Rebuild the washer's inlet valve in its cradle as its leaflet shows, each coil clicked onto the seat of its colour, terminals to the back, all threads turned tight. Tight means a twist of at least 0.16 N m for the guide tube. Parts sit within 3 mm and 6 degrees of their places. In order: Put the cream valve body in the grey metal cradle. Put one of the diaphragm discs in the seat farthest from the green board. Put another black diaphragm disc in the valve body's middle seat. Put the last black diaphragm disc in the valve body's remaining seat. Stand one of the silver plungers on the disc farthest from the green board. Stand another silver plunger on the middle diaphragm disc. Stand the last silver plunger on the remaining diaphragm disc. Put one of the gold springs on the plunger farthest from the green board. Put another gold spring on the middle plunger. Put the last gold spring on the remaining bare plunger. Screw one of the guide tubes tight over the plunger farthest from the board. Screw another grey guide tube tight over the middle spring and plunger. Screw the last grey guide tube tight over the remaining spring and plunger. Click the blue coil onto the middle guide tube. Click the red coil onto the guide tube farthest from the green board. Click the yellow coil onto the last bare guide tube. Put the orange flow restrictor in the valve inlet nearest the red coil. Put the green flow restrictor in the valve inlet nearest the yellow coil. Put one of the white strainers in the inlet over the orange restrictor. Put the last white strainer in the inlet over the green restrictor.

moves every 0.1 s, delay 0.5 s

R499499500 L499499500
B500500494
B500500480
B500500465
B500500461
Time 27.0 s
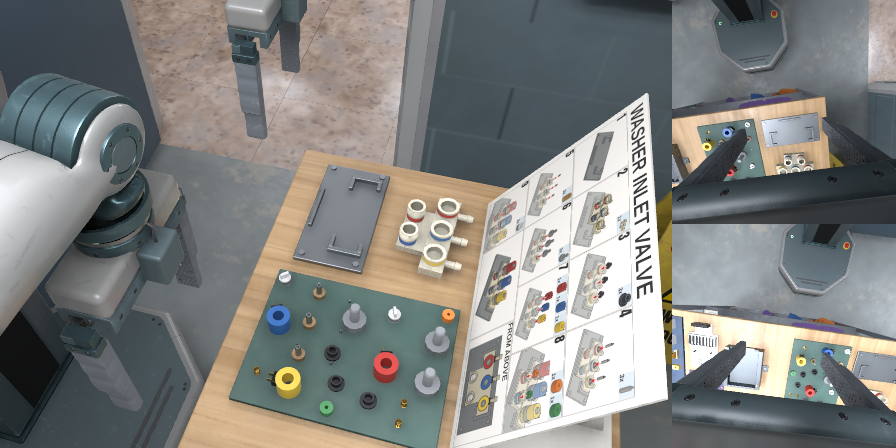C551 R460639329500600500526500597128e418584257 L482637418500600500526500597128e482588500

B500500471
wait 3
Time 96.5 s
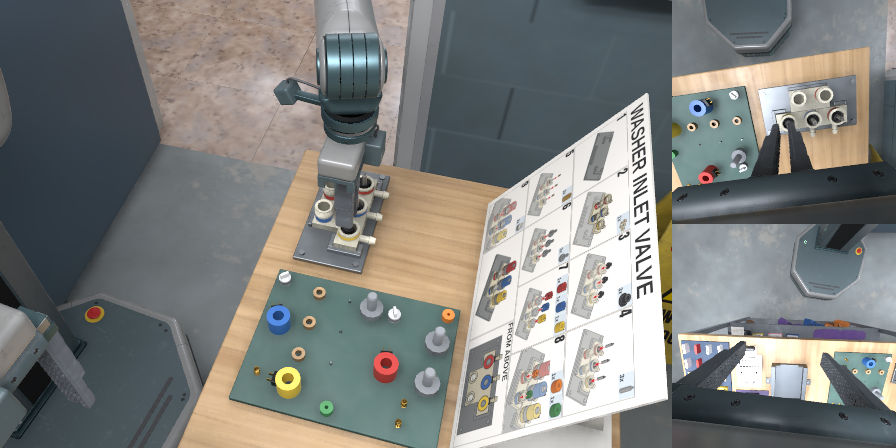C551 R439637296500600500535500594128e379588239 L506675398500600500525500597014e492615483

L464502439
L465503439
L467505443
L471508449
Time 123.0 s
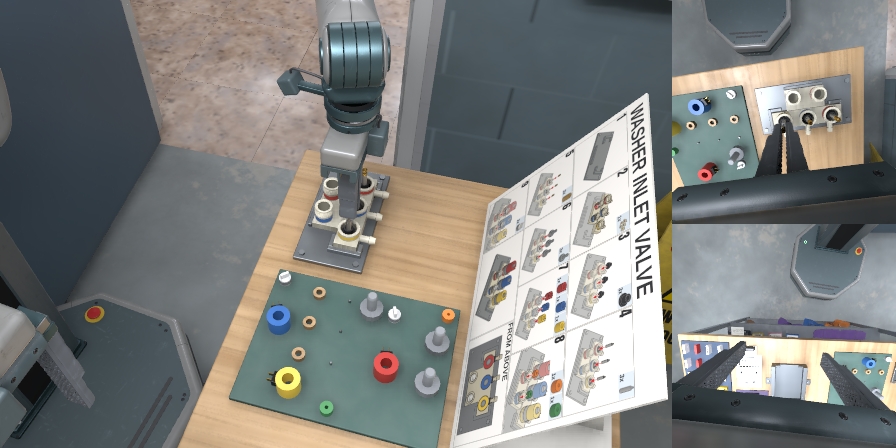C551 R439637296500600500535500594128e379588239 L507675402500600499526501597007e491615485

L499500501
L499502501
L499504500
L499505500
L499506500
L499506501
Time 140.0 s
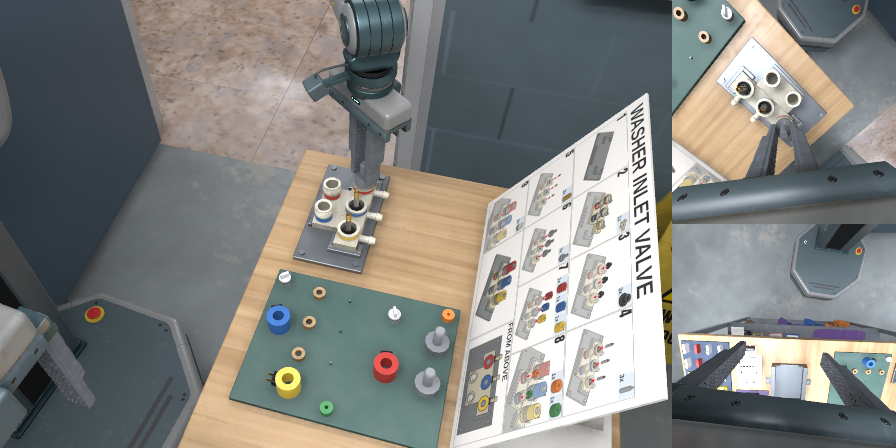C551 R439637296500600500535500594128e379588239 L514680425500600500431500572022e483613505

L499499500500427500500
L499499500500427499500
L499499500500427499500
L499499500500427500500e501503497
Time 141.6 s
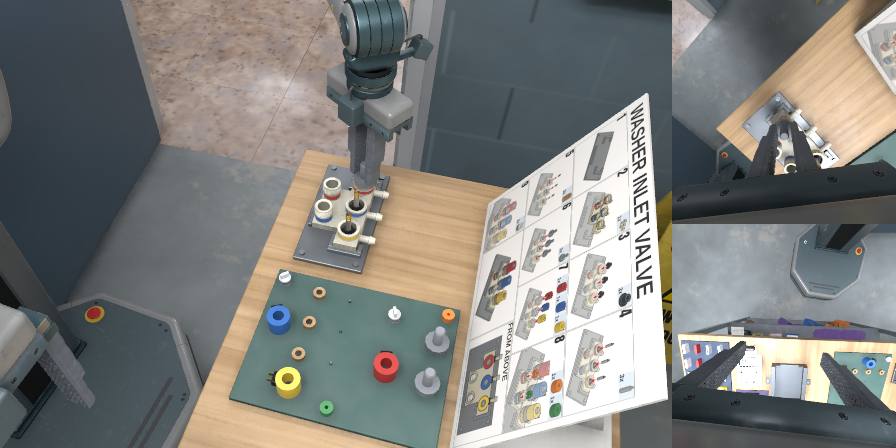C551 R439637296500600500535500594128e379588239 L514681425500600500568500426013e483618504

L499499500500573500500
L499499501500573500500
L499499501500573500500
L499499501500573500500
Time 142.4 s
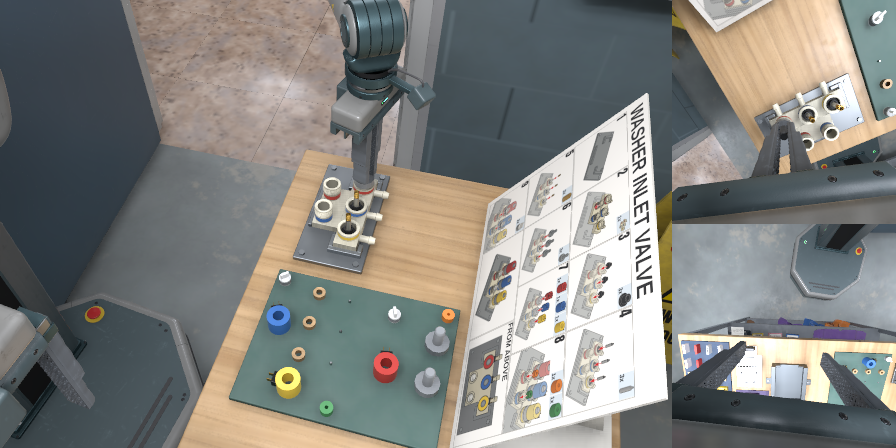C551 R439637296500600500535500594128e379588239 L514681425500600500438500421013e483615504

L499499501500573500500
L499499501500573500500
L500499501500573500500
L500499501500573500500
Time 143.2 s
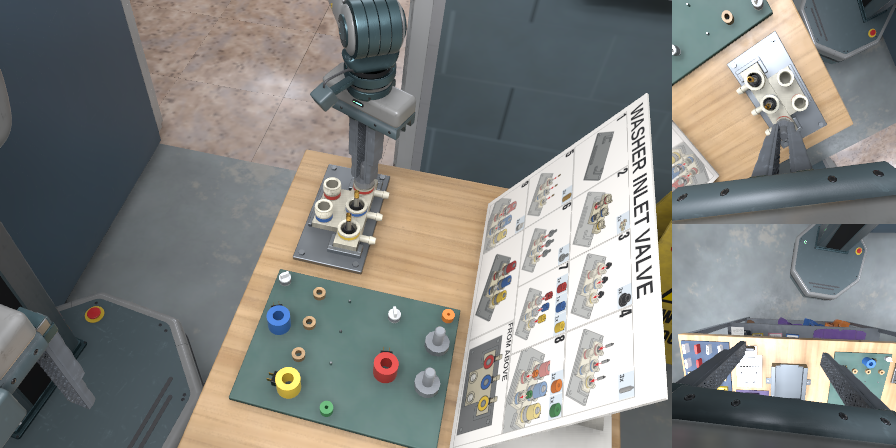C551 R439637296500600500535500594128e379588239 L514681425500600500428500569013e483613505

L499499501500573500500
L499499501500569500500e501496499
L499499500500550500500
hold
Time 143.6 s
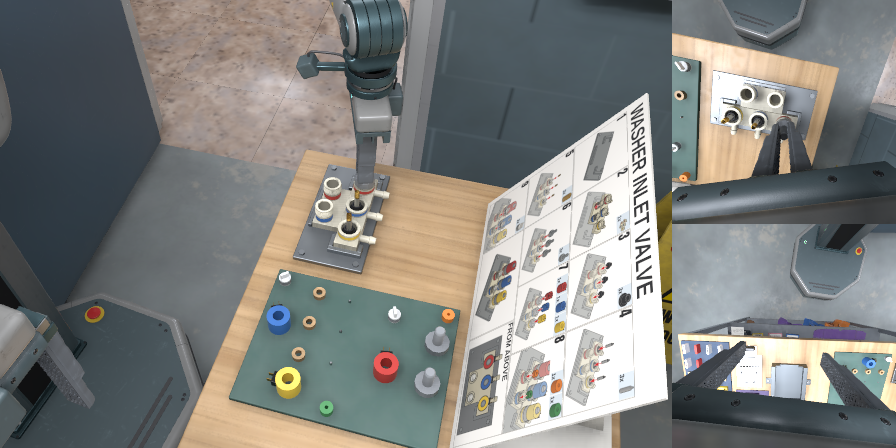C551 R439637296500600500535500594128e379588239 L514681425500600500502500600013e483612505

L499499500500510500500
hold
hold
hold
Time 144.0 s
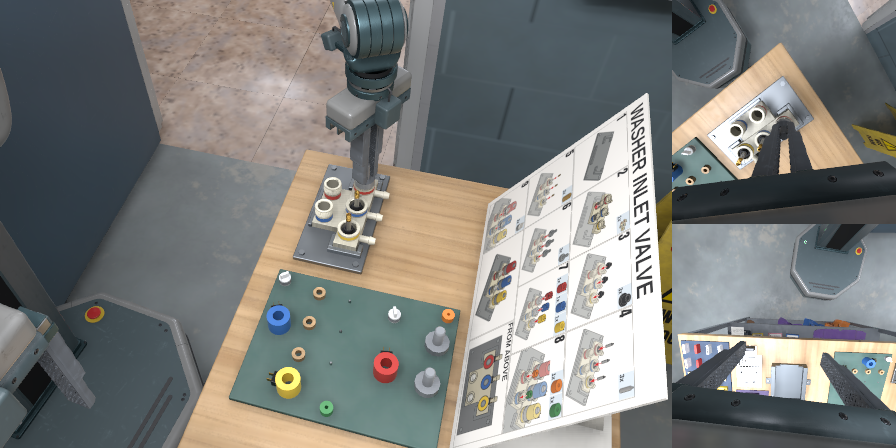C551 R439637296500600500535500594128e379588239 L514681425500600500575500566013e483611505

L499499500500477500510
L499499500500454500509
L499499500500435500500
L499499500500429500500
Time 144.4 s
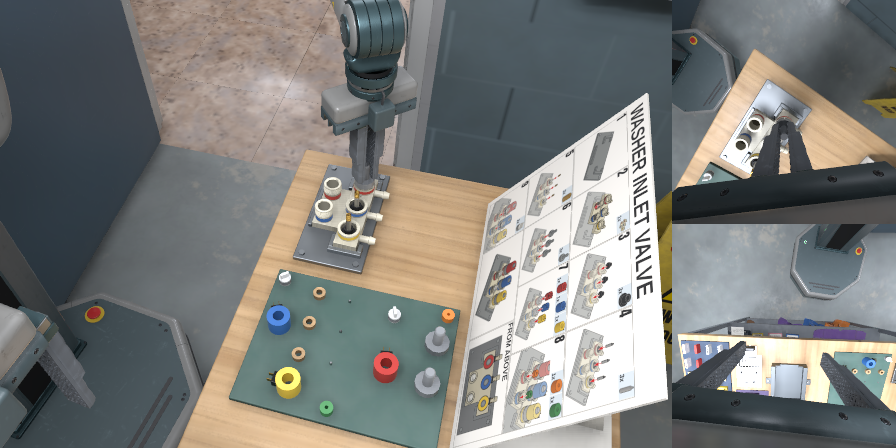C551 R439637296500600500535500594128e379588239 L514681425500600500589500546013e484610505

L499499501500427500500e500502500
L499499501500427500500
L499499501500427500500
L499499500500427500500
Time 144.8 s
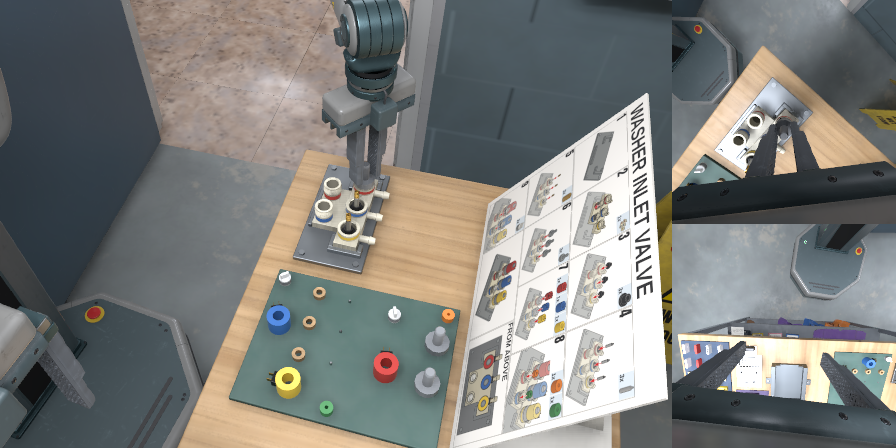C551 R439637296500600500535500594128e379588239 L514681425500600500578500563022e483611505

L499500500500427500500
L499499500500427500500e501501498
L499499500500427500500
L499499501500427500500
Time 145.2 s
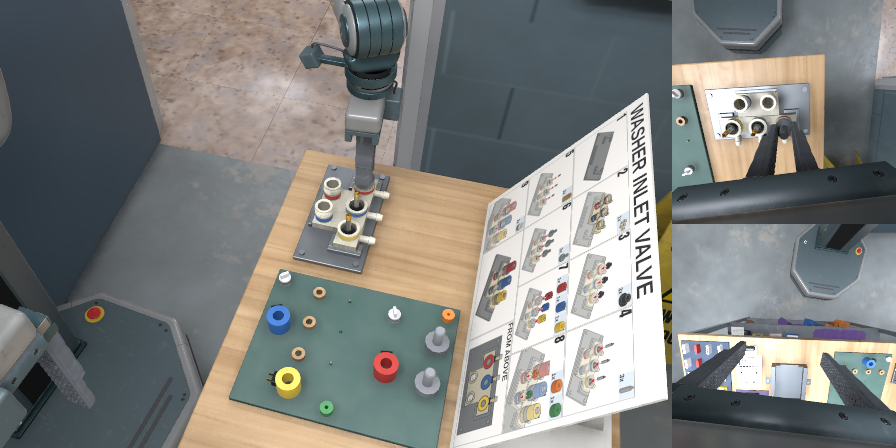C551 R439637296500600500535500594128e379588239 L514681425500600500507500600022e483612505

L499499501500427500500
L499499501500427500500
L499499500500427500500
L499499500500428500500
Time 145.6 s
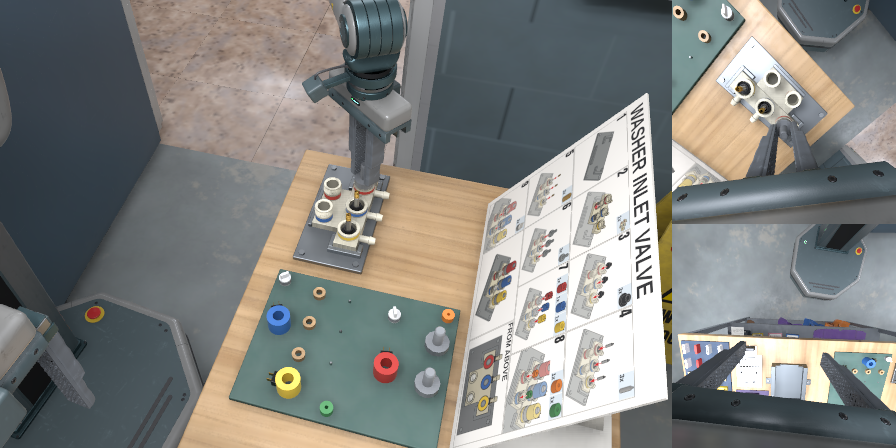C551 R439637296500600500535500594128e379588239 L514681425500600500431500572022e483613505

L499499500500428500500e501503497
L499499500500427500500
L499499500500427499500
L499499501501427500500
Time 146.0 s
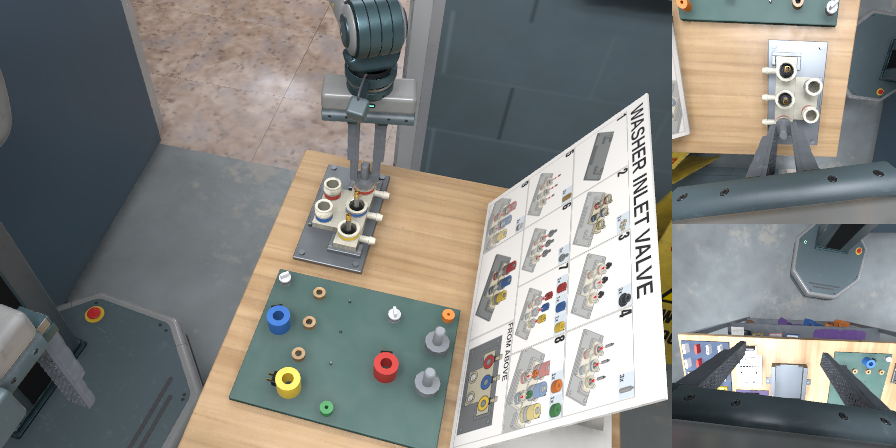C551 R439637296500600500535500594128e379588239 L514681425500600500400500497022e483614505

L498499501501427500500e501502498
L499499500500427500500
L499499500500427500500
L499499500500431500500
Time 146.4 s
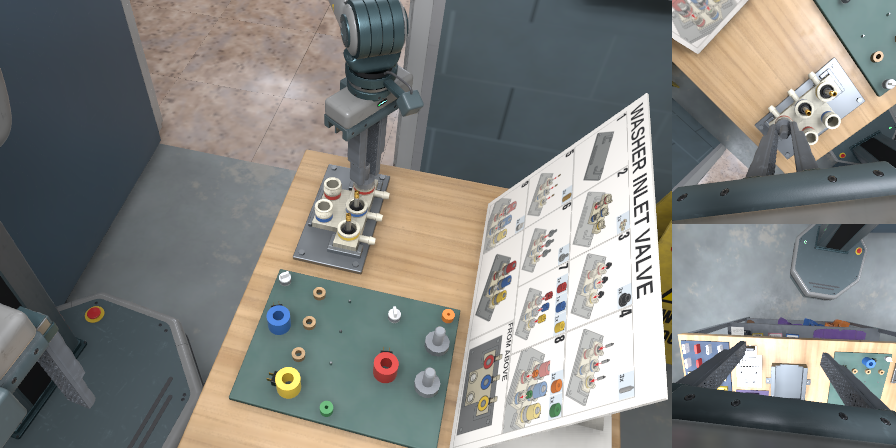C551 R439637296500600500535500594128e379588239 L514681425500600500435500424022e483615504

L499499501500450500500
L499499500500476500478
L499500500500513500500
L499500500500543500500
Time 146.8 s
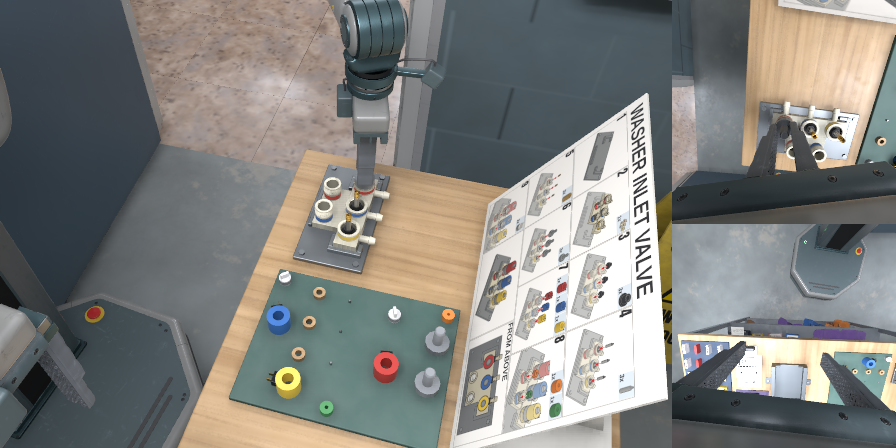C551 R439637296500600500535500594128e379588239 L514681425500600500512500401022e483616504

L499500501500563500500e502494498
L499500501500571499500
L499500501500573500500
L499500501500573500500
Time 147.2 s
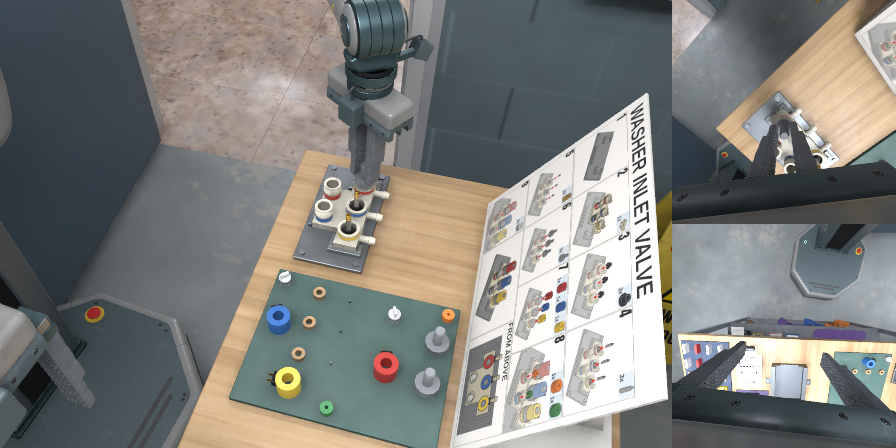C551 R439637296500600500535500594128e379588239 L514681425500600500568500427014e483617504

L499500500500573500500
L499500500500573500500
L499500500500573500500
L499500500500573500500e501497499
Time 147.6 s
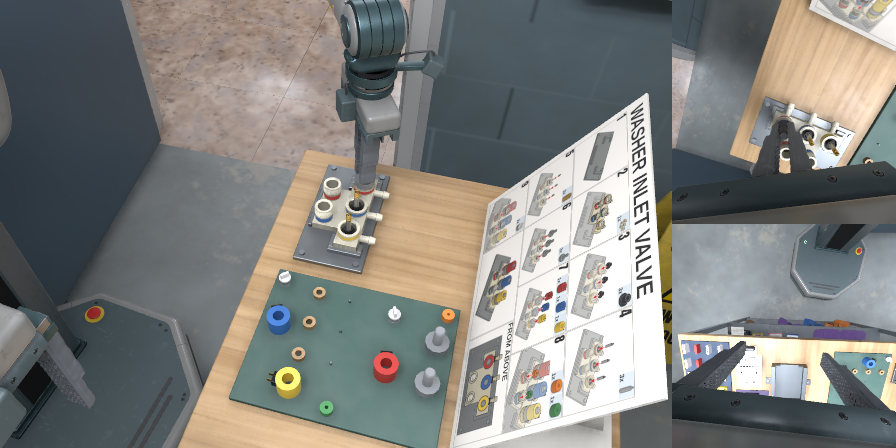C551 R439637296500600500535500594128e379588239 L514681425500600500517500401013e483616504

L499500501499573500500
L499500501499573500500
L499500501500573500500
L499500500500573500500e501494500
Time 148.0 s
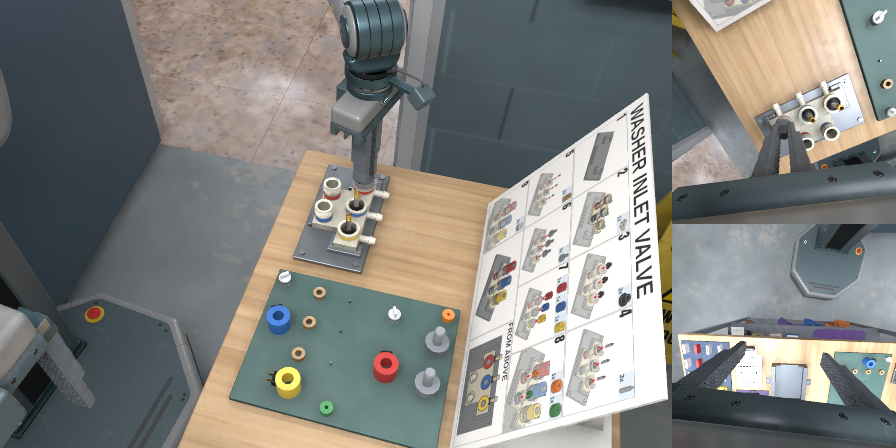C551 R439637296500600500535500594128e379588239 L514681425500600501438500421013e483615504

L499500500500573500500
L499500500500573500500
L499500500500573500500
L499500501500573500500
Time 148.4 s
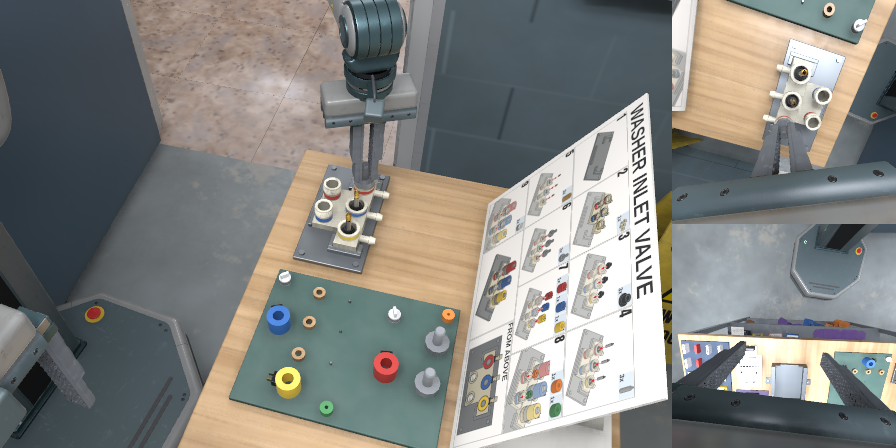C551 R439637296500600500535500594128e379588239 L514681425500600500400500493013e483614505

L499500501500573500500
L499500501500573500500
L499500500500573500500
L499500500500573500500e502496497
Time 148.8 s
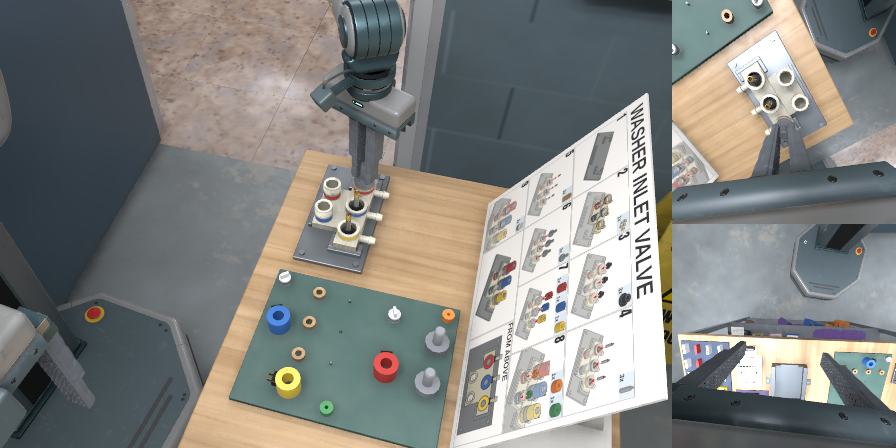C551 R439637296500600500535500594128e379588239 L514681425501600500428500569013e483612505

L499500500500573500500
L499500500500569500500
L499500500500550500500
hold
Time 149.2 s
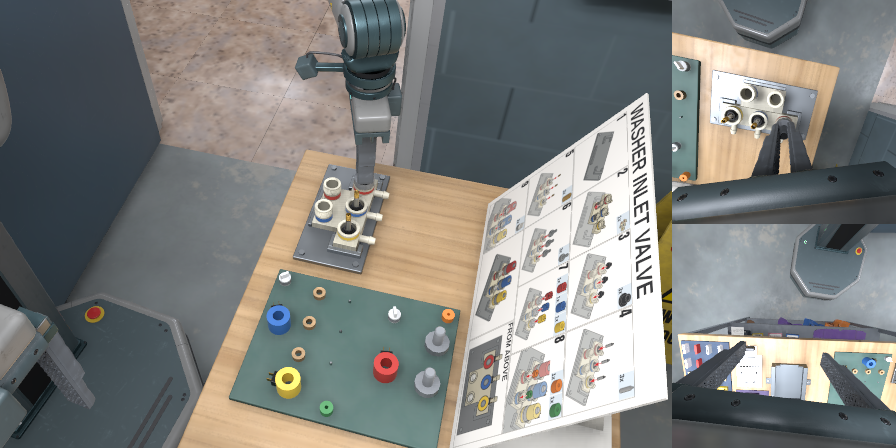C551 R439637296500600500535500594128e379588239 L514681425501600500502500600013e483612505

L499500500500510500500
hold
hold
hold
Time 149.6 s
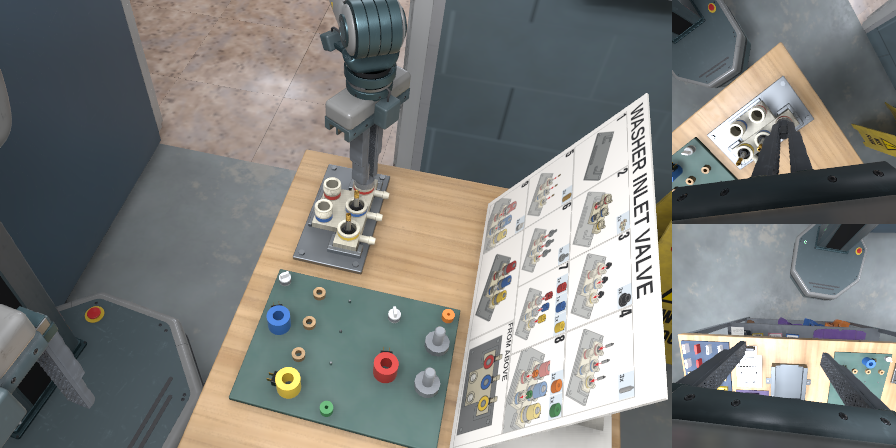C551 R439637296500600500535500594128e379588239 L514681425500600499575500566013e483611505

L499499500500478500510
L499499500500457500509
L499499500500439500500
L499499500500434500500e501501498
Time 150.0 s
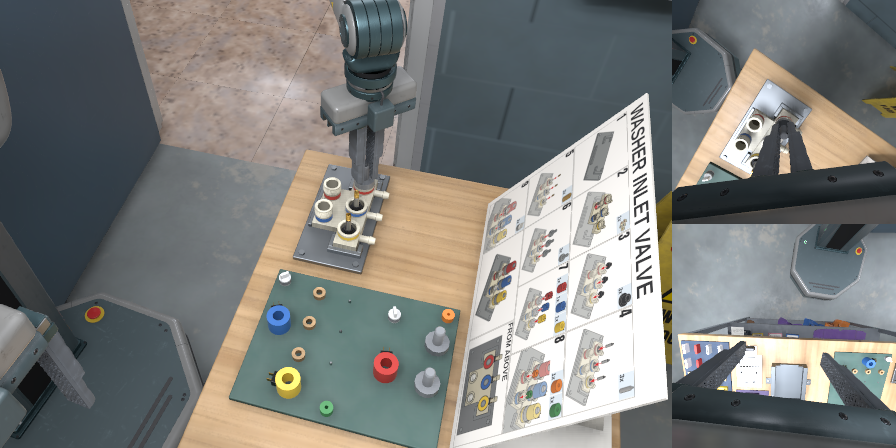C551 R439637296500600500535500594128e379588239 L514681425500600499589500546013e483611505

L499499500500433500500
L499499501500433500500
L499499501500432500500
L499499501500432500500
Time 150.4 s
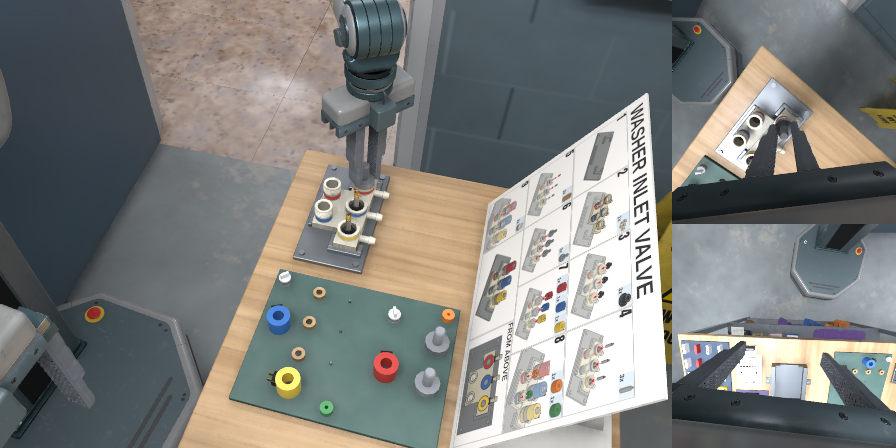C551 R439637296500600500535500594128e379588239 L514681425500600500579500562022e483611505

L499500501500432500500
L499499500500433500500e501501498
L499499500500433500500
L499499500500433500500
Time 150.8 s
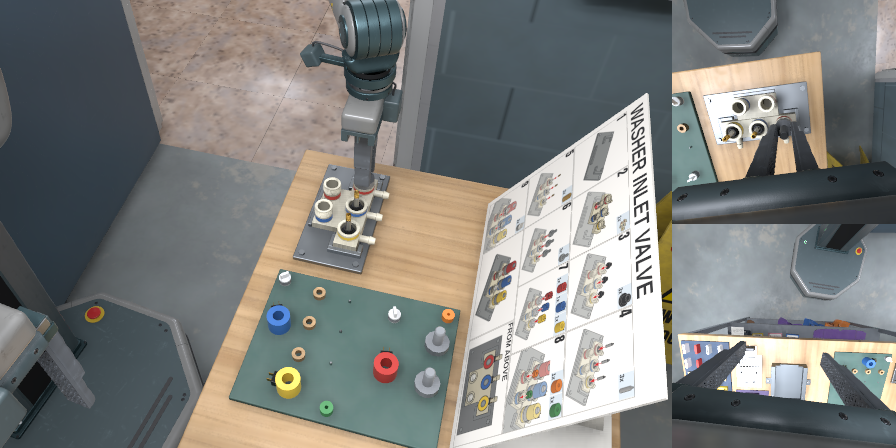C551 R439637296500600500535500594128e379588239 L514681425500600500515500599022e483612505

L499499500500432500500
L500499500500432500500
L499499500500432500500
L499499501500433499500e501502497
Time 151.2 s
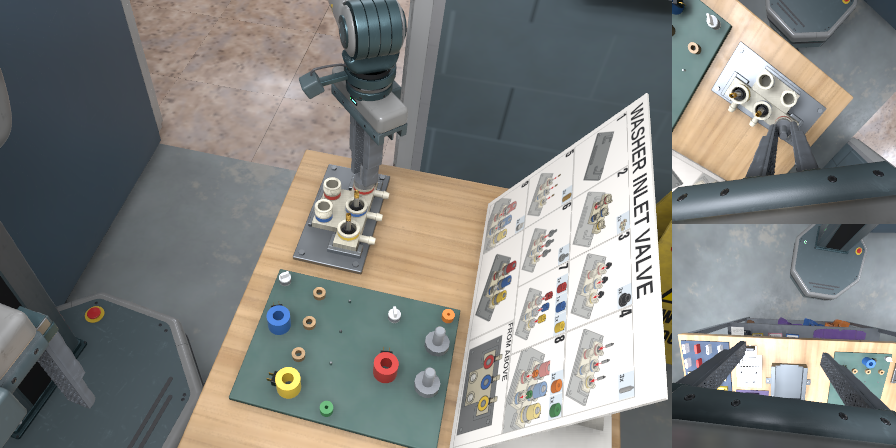C551 R439637296500600500535500594128e379588239 L514681425500600500441500581022e483613505

L499499501500433499500
L499499501500433499500
L499499500500432500500
L499499500500432500500
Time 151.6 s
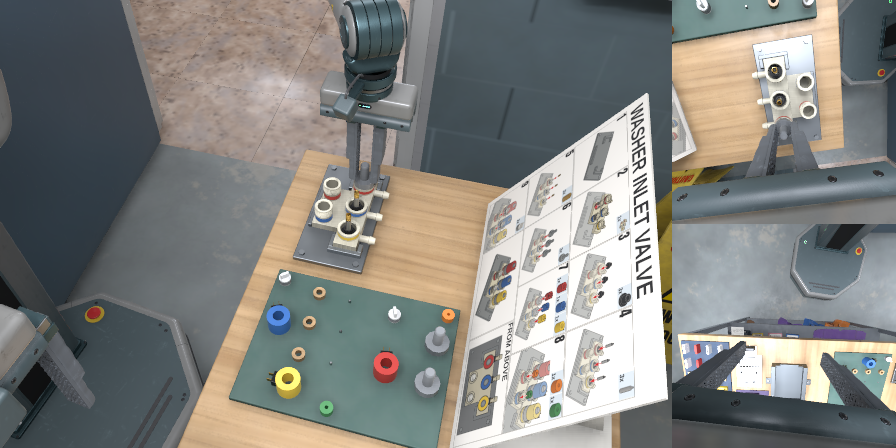C551 R439637296500600500535500594128e379588239 L514681425500600500401500517022e483614504

L499499500500432500500e501502498
L499499500500436500500
L499499500500454500500
L499499500500478500478
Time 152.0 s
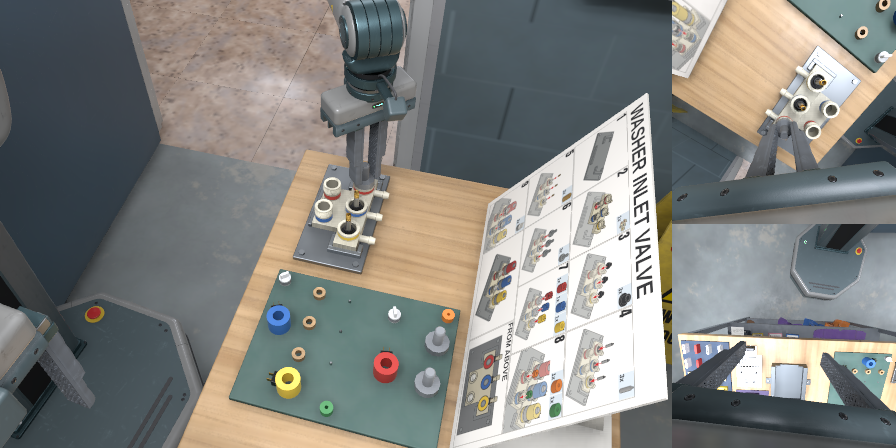C551 R439637296500600500535500594128e379588239 L514681425500600500417500444022e483615504

L499500501500512500500
L499500501500540500500
L499500501500558500500
L499500501500566500500
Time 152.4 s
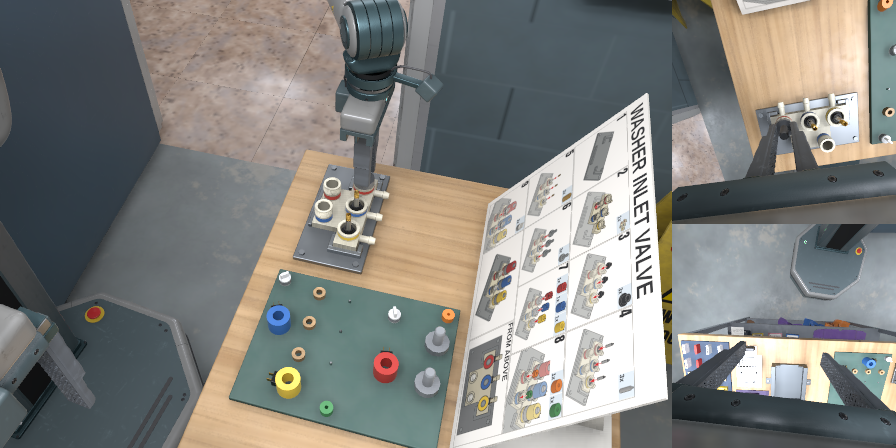C551 R439637296500600500535500594128e379588239 L514681425500600500480500402022e483616504

L499500501500567500500
L499500501500568500500e501496499
L499500501500568500500
L499500501500568500500
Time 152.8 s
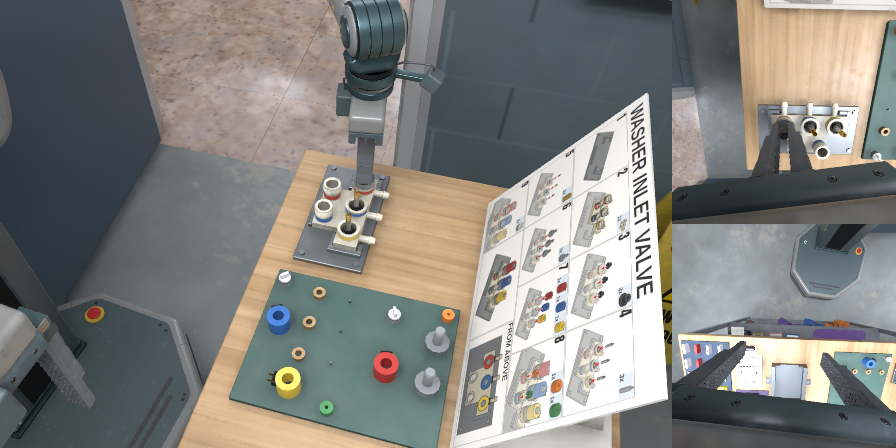C551 R439637296500600500535500594128e379588239 L514681425500600500483500401013e483616504

L499500501500567500500
L499500501500567500500
L499500501500568500500e501497499
L499500501500568500500
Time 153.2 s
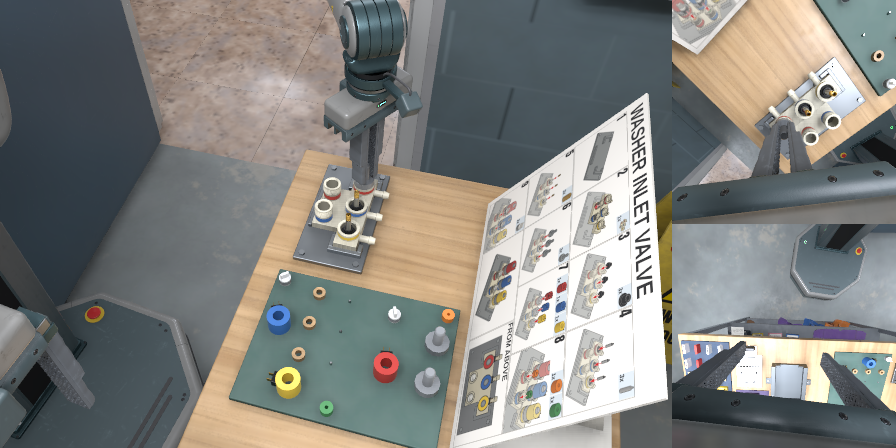C551 R439637296500600500535500594128e379588239 L514681425500600500420500439013e483615504

L499500500500568500500
L499500500500567500500
L499500500500568500500
L499500501500568500500e502495497
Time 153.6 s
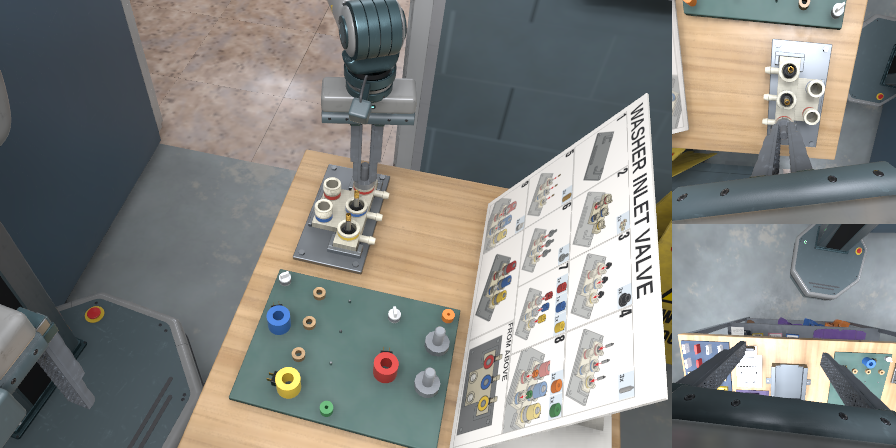C551 R439637296500600500535500594128e379588239 L514681425500600500401500512013e483614504

L499500501500568500500
L499500501500567500500
L499500501500568500500
L499500500500568500500
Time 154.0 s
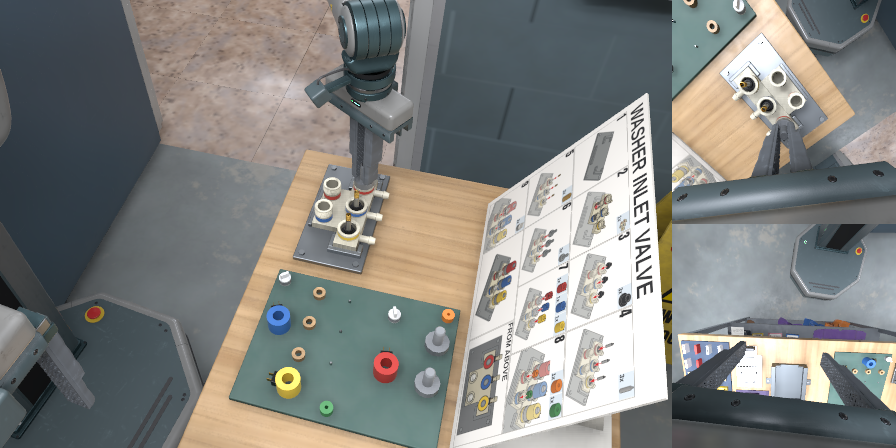C551 R439637296500600500535500594128e379588239 L514681425500600500438500578013e483613505

L499500500500569500500
L499499500500565500500
L499499500500547500500
hold
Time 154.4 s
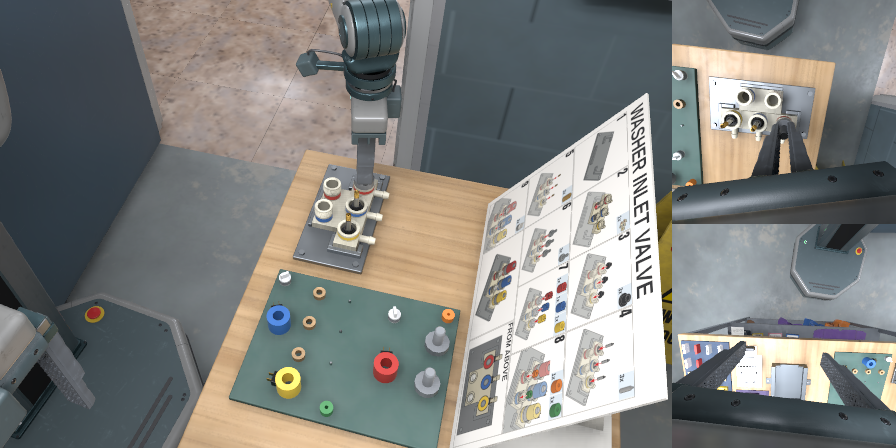C551 R439637296500600500535500594128e379588239 L514681425500600500510500600013e483612505

hold
L499499500
hold
hold
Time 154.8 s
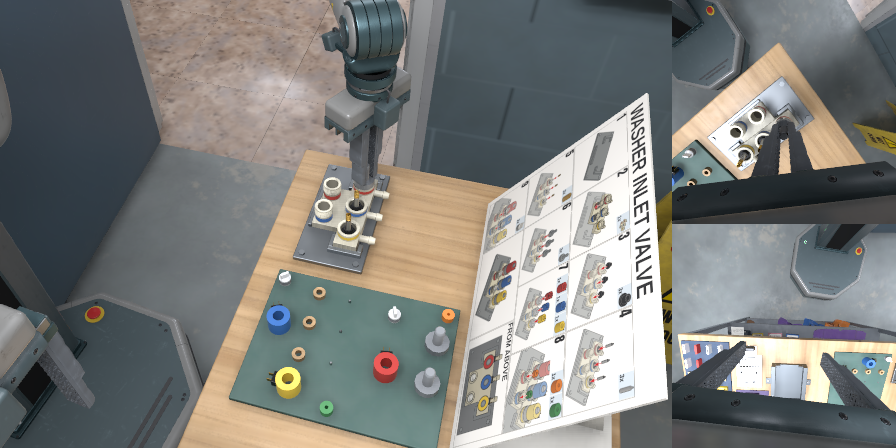C551 R439637296500600500535500594128e379588239 L514681425500600500576500565014e483611505

L499499500500501500511
hold
hold
hold
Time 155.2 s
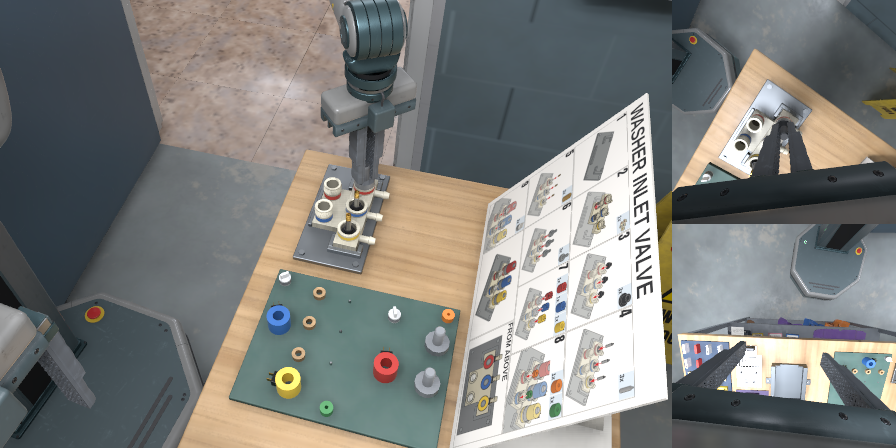C551 R439637296500600500535500594128e379588239 L514681425500600500588500547013e483611505

hold
L499498500
L499494500
L499488500
L500478499500499500500e502489498
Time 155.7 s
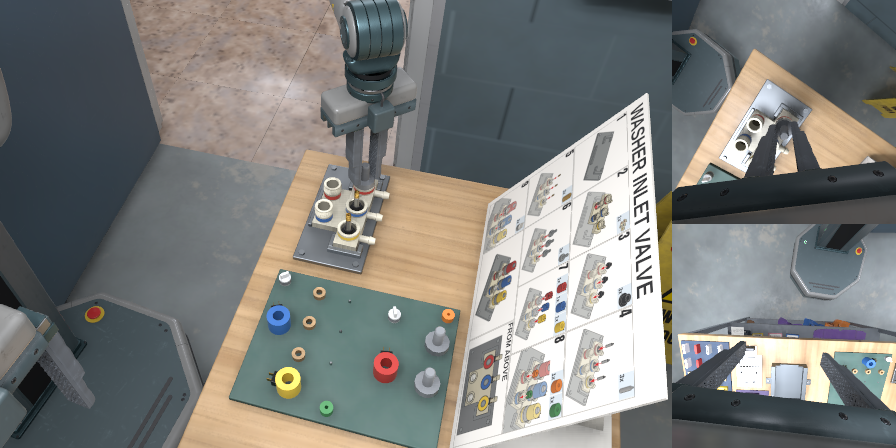C551 R439637296500600500535500594128e379588239 L514681425500600500589500546024e484611504

L500467497500496500500e504482495
L504464487500485500500
L508471471500469500500
L513482458500454500500
L515492450500445500500
L516498448500442500500
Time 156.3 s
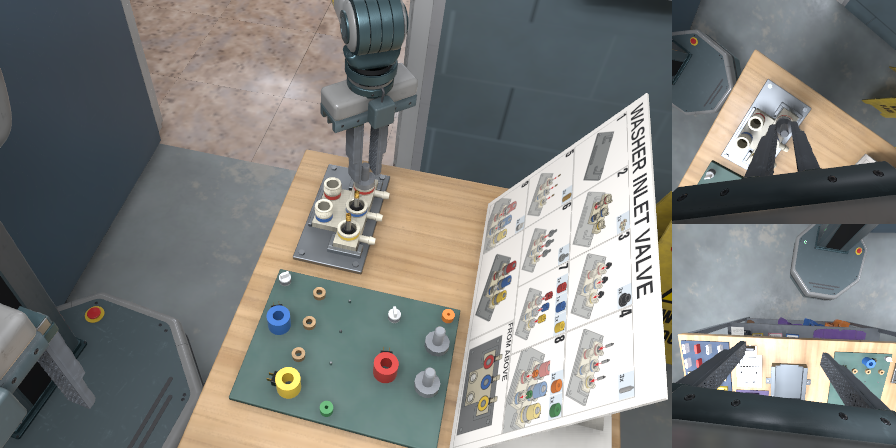C551 R439637296500600500535500594128e379588239 L514678425500600500589500546024e484610504

L516500448500441499500
L516501448500441499500
L516501448500441499500
L516502448500441499503
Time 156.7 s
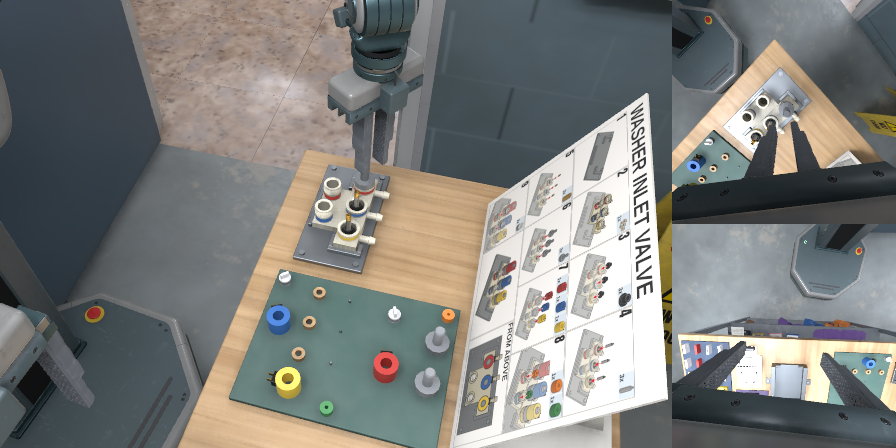C551 R439637296500600500535500594128e379588239 L516669417500600500572500569024e487605497

L516502448500441499500
L516502448499441499500e506501442
L516502448499441499500e503500442
L516503448499441499500
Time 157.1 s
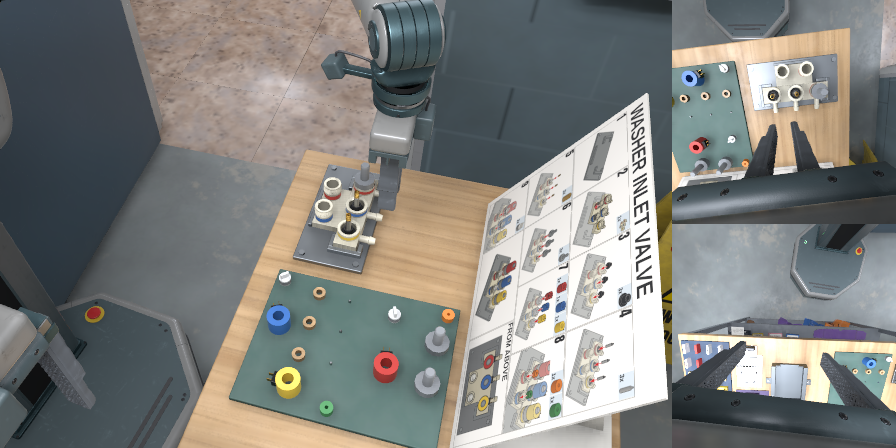C551 R439637296500600500535500594128e379588239 L522668400500600500514500599024e494606480

L516505448500441499500
L516509451500442499500
L515514455500445499500
L511518465500455498500
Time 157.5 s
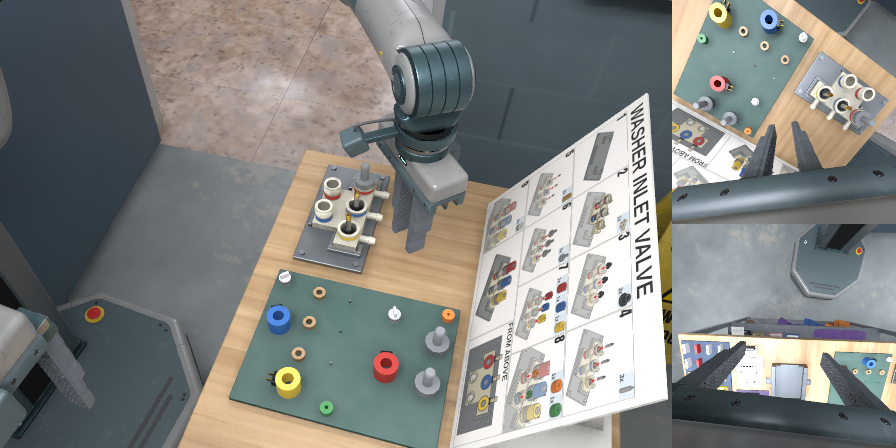C551 R439637296500600500535500594128e379588239 L528669383499600501449499586027e497606462

L507518478500471498500
L503514490499486498500
L502509498499495499500
L500505500
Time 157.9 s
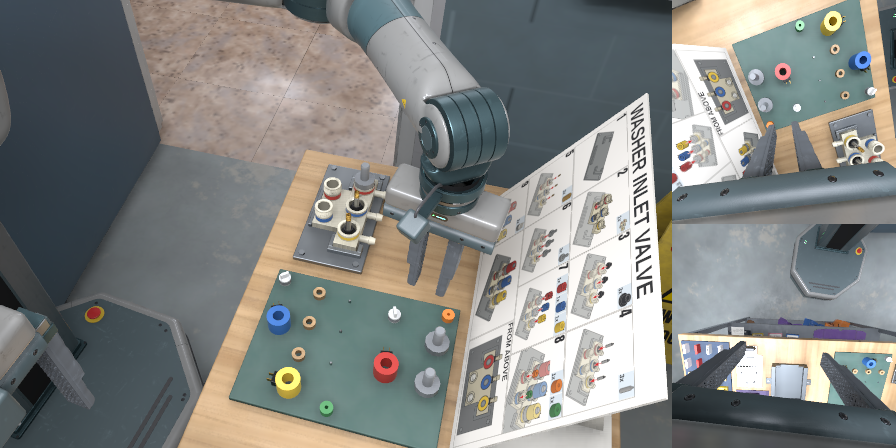C551 R439637296500600500535500594128e379587239 L533671365499600501406499535027e496606442

L500502501
hold
hold
hold
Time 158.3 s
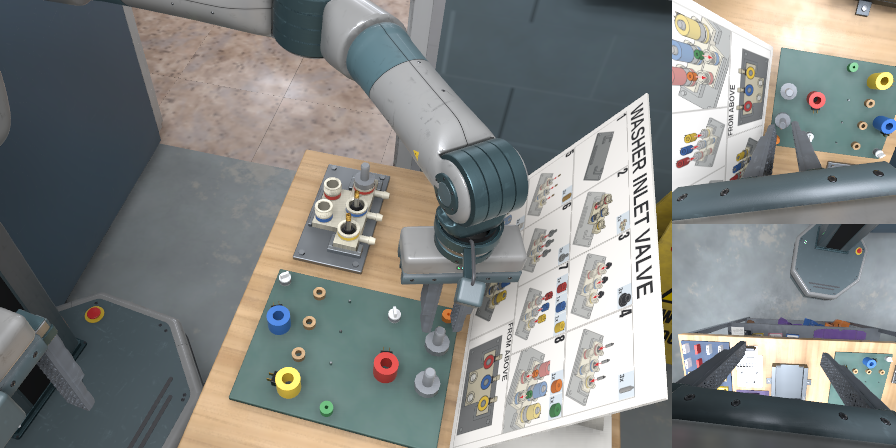C551 R439637296500600500535500594128e379587239 L536677355500600501400500495027e494609429

hold
hold
hold
L499499502
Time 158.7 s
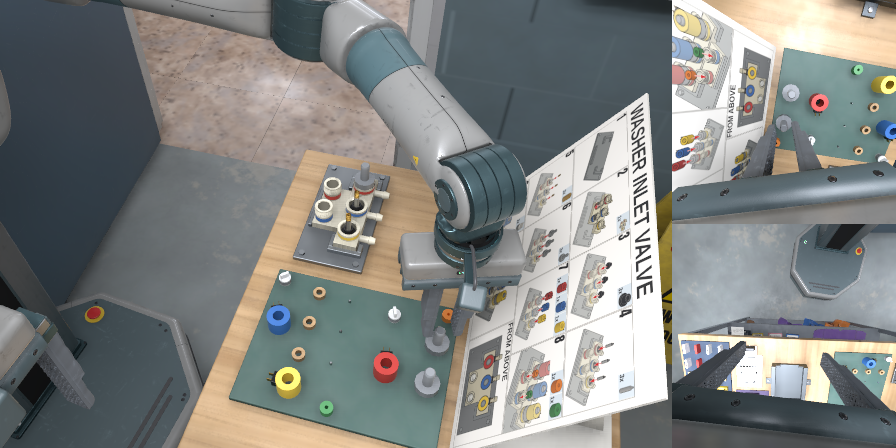C551 R439637296500600500535500594128e378587239 L537678355500600501400500494027e494610429

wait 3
L499508502
L499517503
L499523503499500500500
L499522502
L499514502
L499507501500500500473
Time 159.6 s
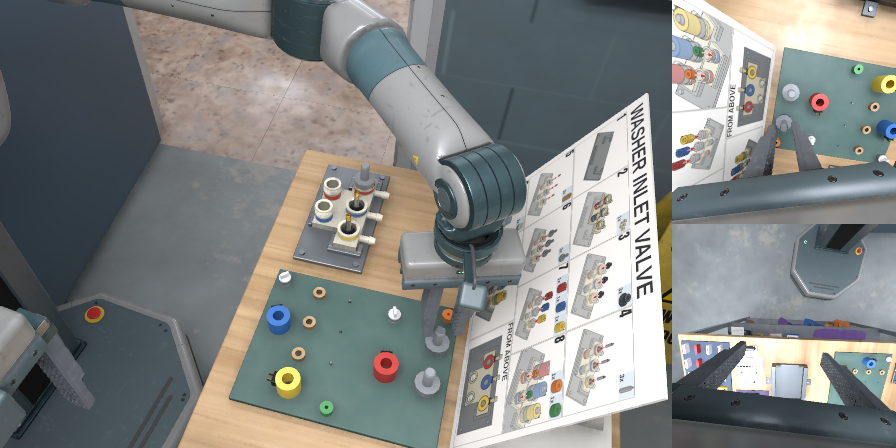C551 R439637296500600500535500594128e378587239 L537678355500600500400500494027e494610430

L499501501
hold
hold
hold
